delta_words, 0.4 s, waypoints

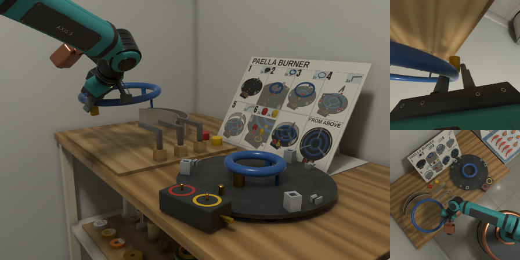R -297 187 1034, -51 70 51, -45 29 -85, 27. Camera 327, 0 25 97, 100 0 0

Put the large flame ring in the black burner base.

R right 125 up 28 near 126 tipnear 1 cw 5 close 27
